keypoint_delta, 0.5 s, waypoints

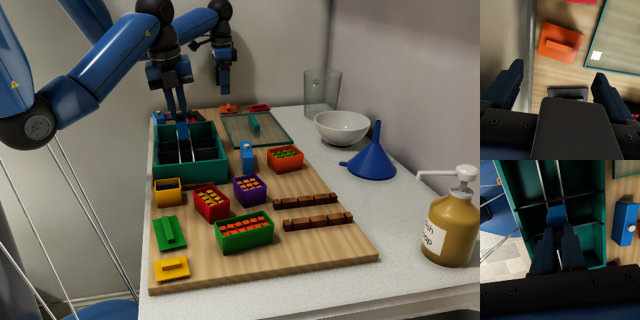R -145 295 831, 11 99 12, 98 -13 18, 13. L -61 337 1193, 0 100 0, 18 0 -98, 94. Base. Camera 445, -1 45 89, 100 2 0

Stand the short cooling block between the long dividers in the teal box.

R510524512498499486473505482 L500500500 B500500500
